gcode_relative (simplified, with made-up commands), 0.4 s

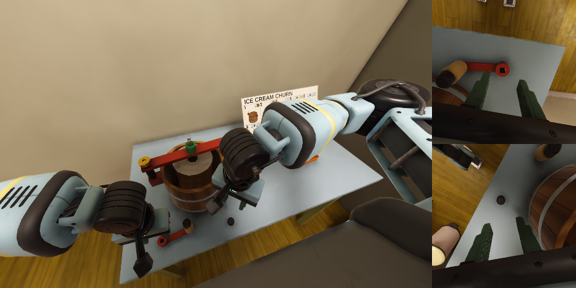R 352 -124 144, 1 -1 -100, 70 72 0, 39. L 351 107 75, 0 1 -100, 7 100 1, 44. Base. Head -18 45. Camera 201 -24 547, 67 -21 -71, -30 -95 0

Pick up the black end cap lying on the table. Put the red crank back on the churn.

T1 G91 G1 X-9.1 Y1.6 Z-48.3 A0.3 B0.4 C44.6 S39.2
T2 G91 G1 X-0.9 Y0.2 Z-17.3 A-0.1 B-0.3 C7.4 S44.4
